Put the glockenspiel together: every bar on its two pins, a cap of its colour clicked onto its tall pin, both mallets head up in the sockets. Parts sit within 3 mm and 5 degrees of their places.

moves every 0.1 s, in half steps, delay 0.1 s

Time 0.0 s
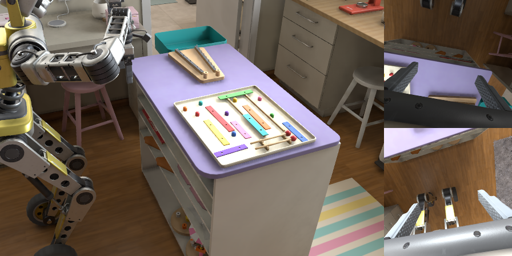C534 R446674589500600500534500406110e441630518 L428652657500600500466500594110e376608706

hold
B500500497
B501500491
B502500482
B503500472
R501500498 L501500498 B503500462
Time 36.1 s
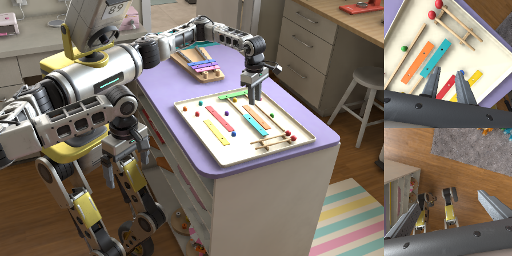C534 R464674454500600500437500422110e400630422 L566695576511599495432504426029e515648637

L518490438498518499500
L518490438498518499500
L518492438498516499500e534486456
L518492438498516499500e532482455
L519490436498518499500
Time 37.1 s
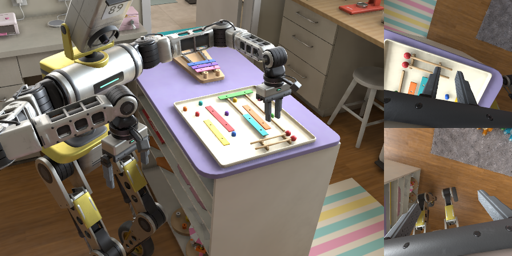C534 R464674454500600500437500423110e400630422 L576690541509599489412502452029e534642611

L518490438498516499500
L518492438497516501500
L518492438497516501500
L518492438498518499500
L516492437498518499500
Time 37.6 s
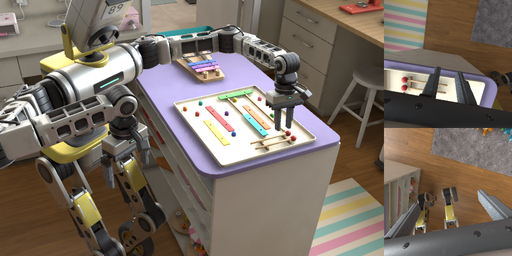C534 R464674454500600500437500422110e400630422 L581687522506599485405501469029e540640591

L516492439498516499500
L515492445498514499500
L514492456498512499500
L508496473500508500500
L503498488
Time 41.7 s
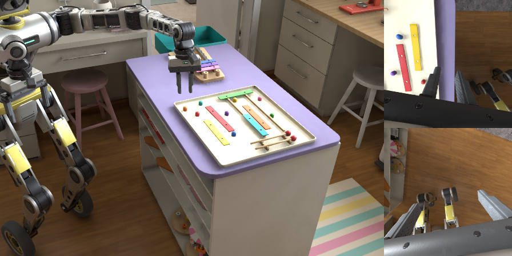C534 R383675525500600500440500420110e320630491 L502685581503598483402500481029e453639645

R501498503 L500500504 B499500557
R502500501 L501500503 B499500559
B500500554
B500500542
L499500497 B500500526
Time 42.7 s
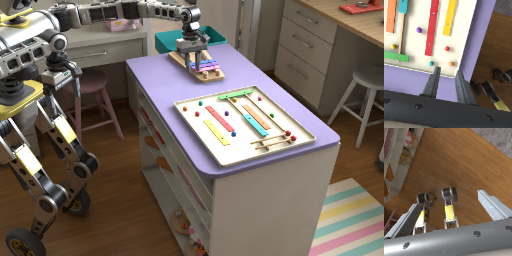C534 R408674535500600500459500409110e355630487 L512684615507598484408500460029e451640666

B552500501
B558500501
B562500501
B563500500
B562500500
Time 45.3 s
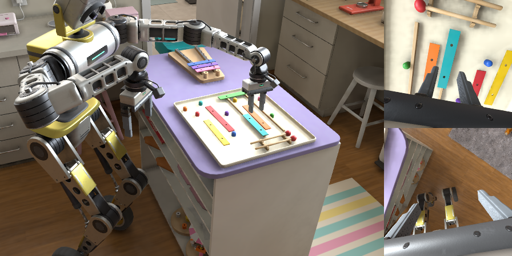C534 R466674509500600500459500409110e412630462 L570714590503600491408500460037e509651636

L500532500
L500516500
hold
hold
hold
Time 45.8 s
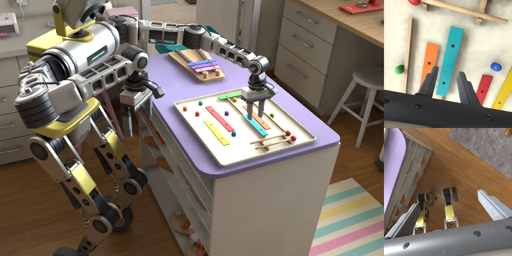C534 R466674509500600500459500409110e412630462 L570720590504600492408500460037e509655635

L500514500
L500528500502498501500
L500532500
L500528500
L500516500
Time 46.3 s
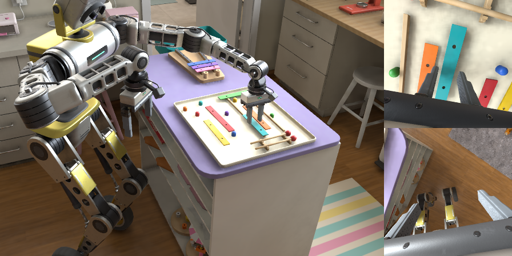C534 R466674509500600500459500409110e412630462 L570727590503600493409500459037e508658633

hold
hold
L500500500500500500463
hold
hold
hold
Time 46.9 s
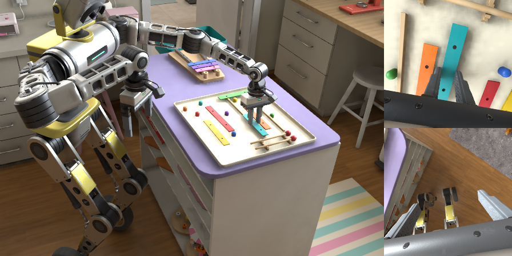C534 R466674509500600500459500409110e412630462 L570727590504600493409500459025e508659633

L500498500
L500482500
L499460502
L493442514500496500500
L487438532499488502500
L472458569499476502500
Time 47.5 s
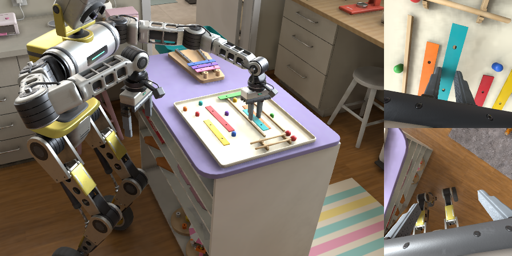C534 R466674509500600500459500409110e412630462 L569720591504600493409500458025e509655637

L459482600500466500500
L452494617500462500500
L450496616499460502500
L450498616499460502500
L450498616501460503500
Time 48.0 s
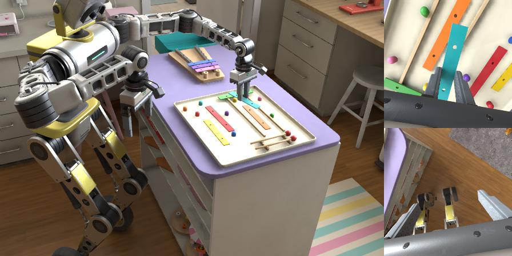C534 R466674509500600500459500409110e412630462 L557713621506600494429500430025e497650673

L452496617502460501500
L452496617500460500500
L450496616500460500500
L450496616501460503500
L452496617501462503500
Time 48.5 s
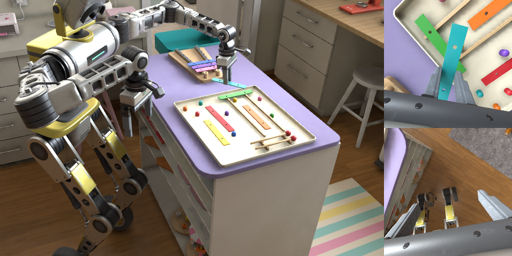C534 R466674509500600500459500409110e412630462 L544712653508600497461500408025e476649694

L452496617500462500500
L450496616500460500500
L451496614502460501500e426500531
Re500502500 L453496615502460501500e430506522
L452496617500460500500
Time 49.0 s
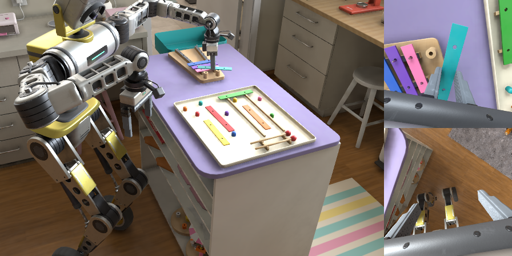C534 R466675509500600500459500409110e412630462 L530711686508600500498500400025e454649704

L450496616500460500500
L451498614502462501500
Re500498500 L458502604502466501500e460504505
L463510589500470500500
L476522555500482500500
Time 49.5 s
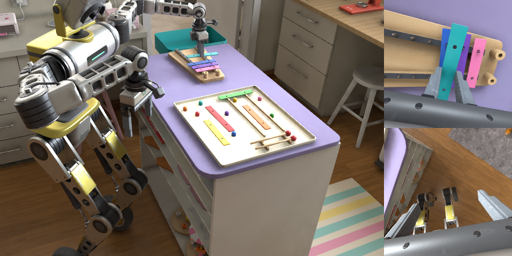C534 R466674509500600500459500409110e412630462 L518711716507600503534500406025e442649706

L492528523502492501500
L498518504
L500506500
hold
hold
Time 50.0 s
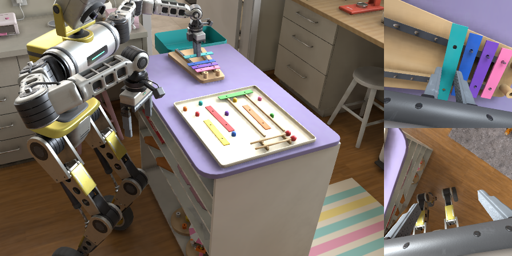C534 R466674509500600500459500409110e412630462 L515715721507600504540501408025e442649706

L501510498499502497500
L501520498
L501522498499500497500
L500518500
L500514500489500495500
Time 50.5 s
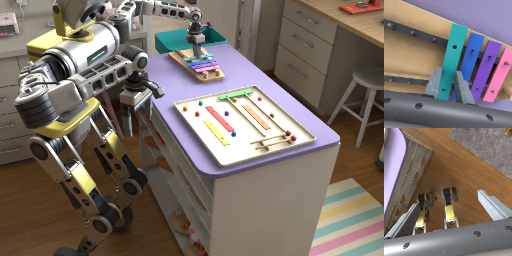C534 R466674509500600500459500409110e412630462 L516719721509600503539499408025e441649706

L500512500482500491500
L502506501486500493500
hold
hold
hold
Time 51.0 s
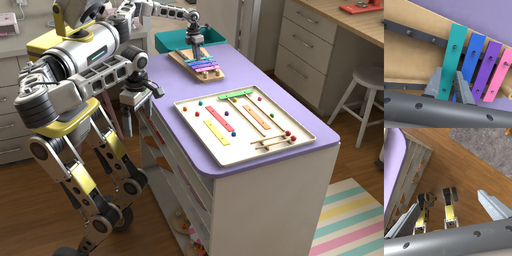C534 R466674509500600500459500409110e412630462 L516721721513599494539489408025e441650706

L500502500500500500510
L500502500500500500504
L500492500
L500474500
L506460487e496498500
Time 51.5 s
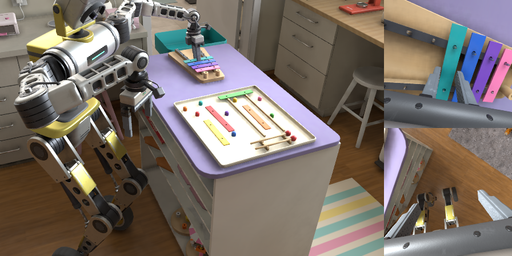C534 R466674509500600500459500409110e412630462 L516720721513599494539489408029e440650706

L519456465501500503500e509500500
L536466437503500504500e523500498
L551488411502500505500
L557502398502500505500
L560506396502500505500
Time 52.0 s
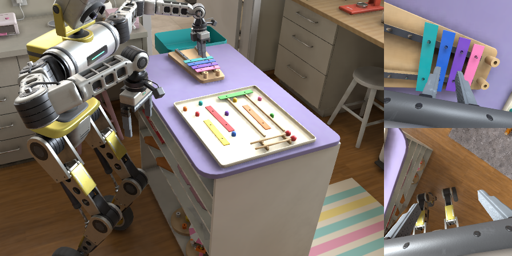C534 R466674509500600500459500409110e412630462 L524712705510599495539491408029e449649705

L561504394502500505500
L559504393502500505500
L558504395502498505500
L559504398502498505500
L558504397503500504500
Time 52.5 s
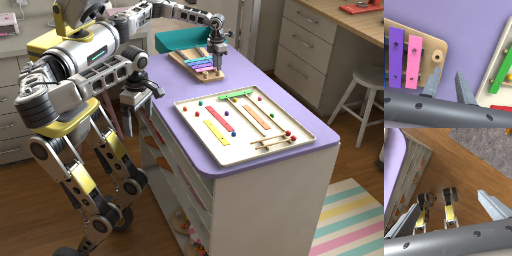C534 R466674509500600500459500409110e412630462 L541713676505600497540496409029e472649696

L558504395503500504500
L555508402502500505500e582500435
L549516415502500505500e571498434
L535522439
L517530468
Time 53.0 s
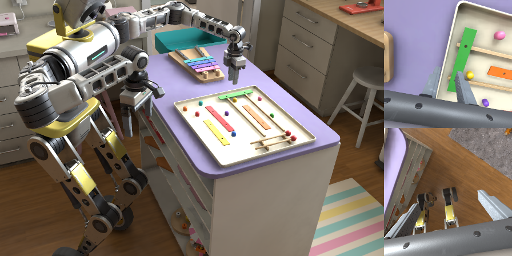C534 R466675509500600500459500409110e412630462 L555716649500600500540500408029e492650679

L506526492
hold
L500502500
hold
hold
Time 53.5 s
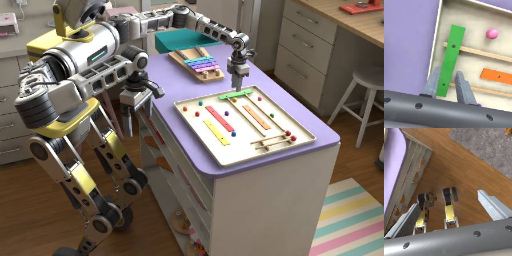C534 R466674509500600500459500409110e412630462 L557721647500600500540500408029e493651678

L500514500502500501508
L501528498
L500532500
L502528501
L500516500
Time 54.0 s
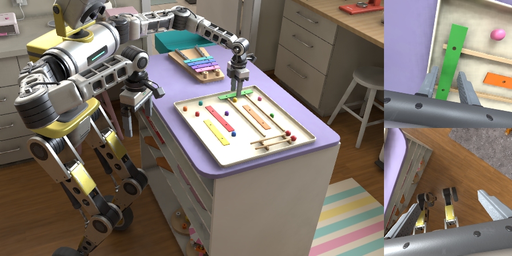C534 R466674509500600500459500409110e412630462 L557727647500600501540501409037e494653677

hold
hold
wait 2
L500500500500500500463
hold
hold
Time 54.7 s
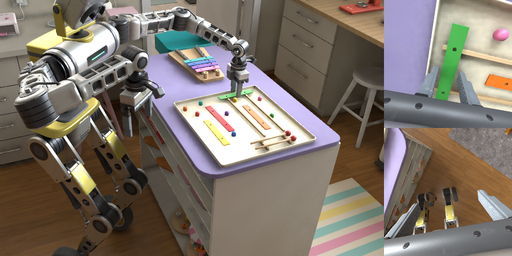C534 R466674509500600500459500409110e412630462 L557727647500600501540501408026e494653677

hold
L500490500
L500474500
L497454505
L491438514
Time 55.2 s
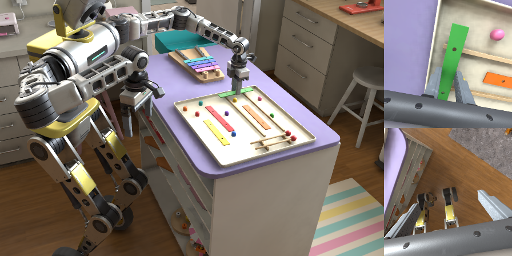C534 R466674509500600500459500409110e412630462 L557722647500600501540501408025e493651678

L479444541
L460470576
L449488600
L443494606
L443496606
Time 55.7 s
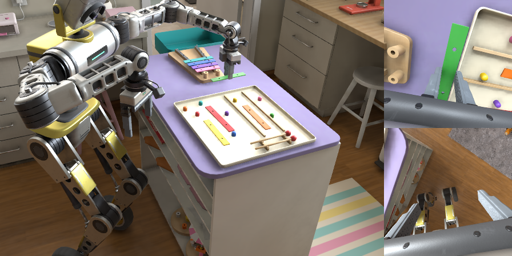C534 R466674509500600500459500409110e412630462 L546713668500600500540500408025e478649692

L443496606
L443494606500502500500
L443494606
L443496606
Re500498500 L443496606e442504519
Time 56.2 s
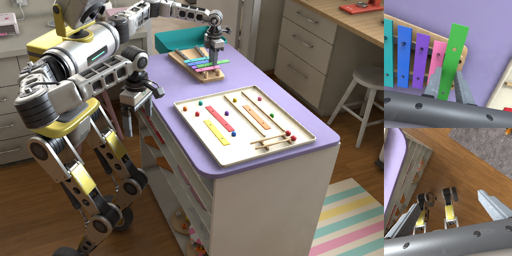C534 R466674509500600500459500409110e412630462 L530712698500600500539500408025e458649703

L445496607e447506515
L445496607e453504511
L447498599
L455504587
L467516564
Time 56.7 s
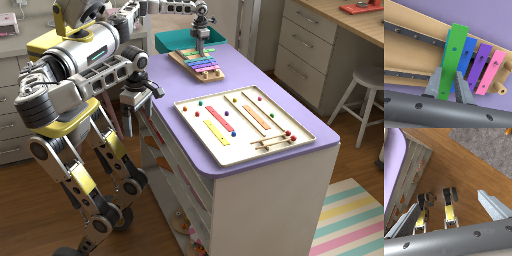C534 R466674509500600500459500409110e412630462 L516712726500600500540500408025e447649705

L483526532500502500500
L496524509
hold
L500502500
hold
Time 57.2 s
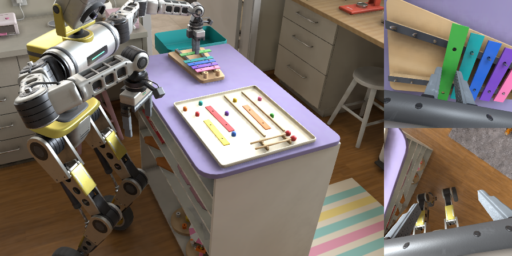C534 R466674509500600500459500409110e412630462 L513716730500600500539500408025e447649705

hold
L501508498
L501516498
L500518500
L500518500
L500514500492500494500
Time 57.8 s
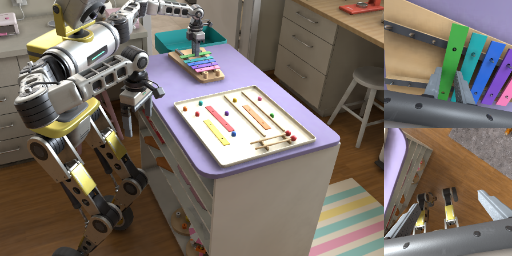C534 R466674509500600500459500409110e412630462 L514720730500600500539500408025e447650705

L500510500482500491500
L499504502486500493500
hold
hold
L500502500500500500510
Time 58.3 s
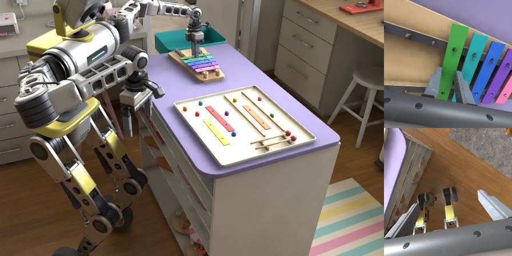C534 R466674509500600500459500409110e412630462 L513721730505599491538490408025e447650705

L500502500500500500504
L500498500
L500482500
L500466496e488504501
L502456472500508500500
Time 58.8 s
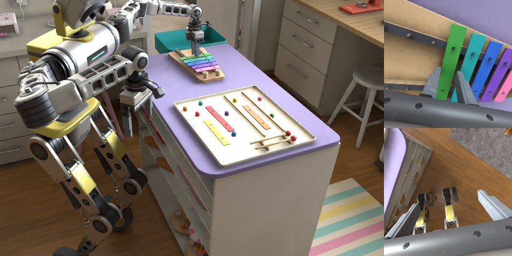C534 R466674509500600500459500409110e412630462 L513718730505599491538490408029e446651705

L506458445500516500500
L510476414502524501500
L514496390502532501500
L514504381502536501500e507502499
L515506379502536501500e519504498
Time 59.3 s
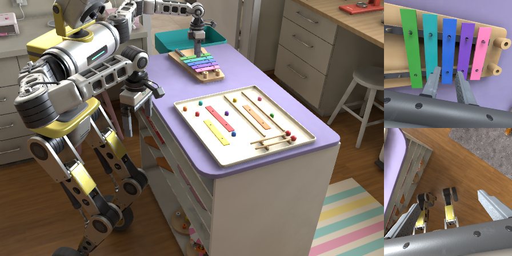C534 R466674509500600500459500409110e412630462 L516712705502600492514492401029e443650706

L515504379502536501500e526500497
L513506378502536501500e538498494
L515506379500534500500e549498490
L515504379500534500500e558500485
L515504379502536501500
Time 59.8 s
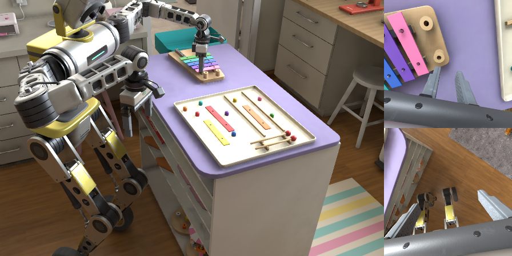C534 R466674509500600500459500409110e412629462 L520714671499600494480494402029e455650704

L515504379502536501500
L515504379500536500500
L514504381501536498500
L514504381503534499500
L515506379503534499500
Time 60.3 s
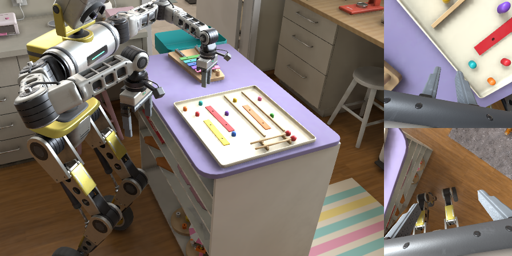C534 R466674509500600500459500409110e412630462 L524715638498600497448496415029e478649693

L517506380501536498500
L516504382501536498500e579498422
L514504381501536498500e575494411
L515504379501536498500
L517504380501534498500
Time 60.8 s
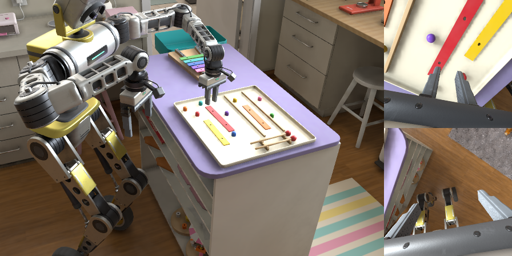C534 R466674509500600500459500409110e412630462 L528716604499600500422499437029e499649669

L516506382501534498500
L513512393499532497500
L510518412499526497500
L507528448501514498500
L503530479500506500500
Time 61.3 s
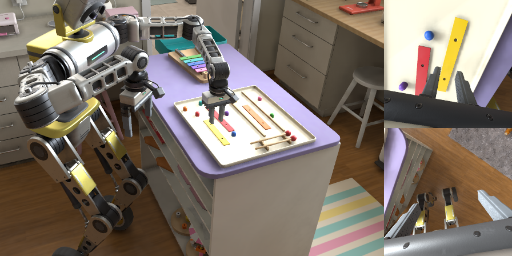C534 R466674509500600500459500409110e412630462 L531720579500600501409500459029e507651648

L502520496498502499500
hold
hold
hold
L501512503500500500508
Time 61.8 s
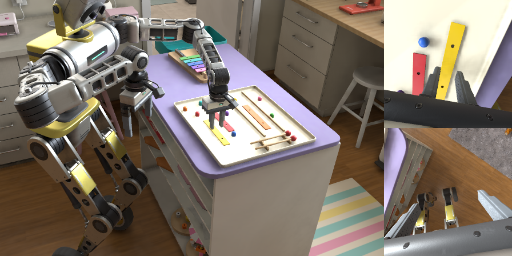C534 R466674509500600500459500409110e412630462 L531723578500600500408500460029e508653645

L500524504
L500530504
L499526502
L500516500
L500504500
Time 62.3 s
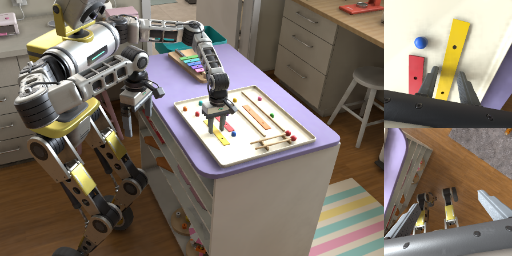C534 R466674509500600500459500409110e412630462 L531729579500600500408500460037e508656644

hold
L500500500500498500500
hold
L500500500
L500500500500500500463
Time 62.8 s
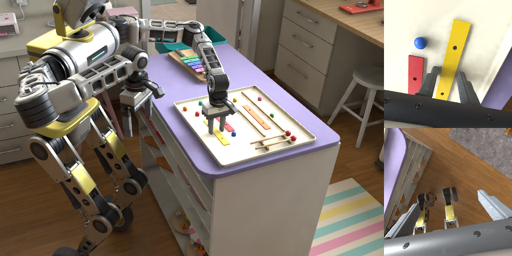C534 R466674509500600500459500409110e412630462 L531730579500600500409500459037e508656644

hold
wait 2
L500496500
L500482500
L499462502
L498442508498498499500
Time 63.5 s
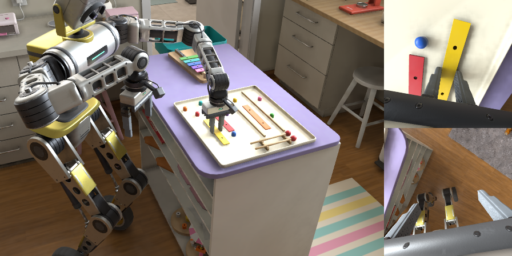C534 R466674509500600500459500409110e412630462 L531727579500600500409500459025e508654645

L497432521500494500500e497464525
L493448557500484500500e488468554
L488470592499474502500
L484486614499470502500
L484492618502468501500
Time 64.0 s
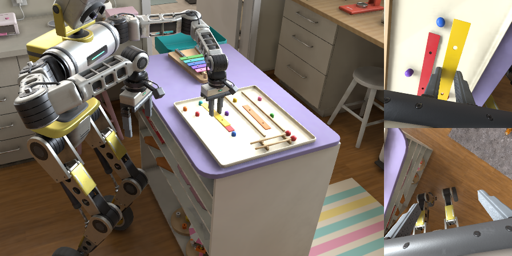C534 R466674509500600500459500409110e412630462 L529714594500600499416500446025e502648664

L483496620502466501500
L483498620502466501500
L483498620500466500500
L483498620500466500500
L482496622502466501500
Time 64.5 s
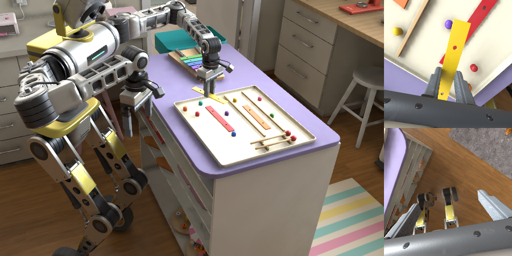C534 R466674509500600500459500409110e412630462 L525713628500600499438500422025e482649689

L482496622502466501500
L483498620502468501500
L485498621500468500500
L485496621500466500500e422504530
L483496620502466501500e426510520
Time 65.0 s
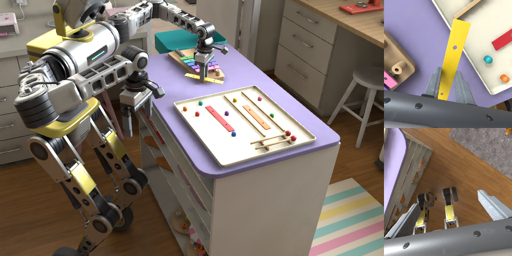C534 R466674509500600500459500409110e412630462 L520712662500600500466500406025e459649702

L483496620502466501500e434508518
L483498620500466500500e443502513
L483498620500466500500e455506507
L483496620502466501500
L483496620502468501500
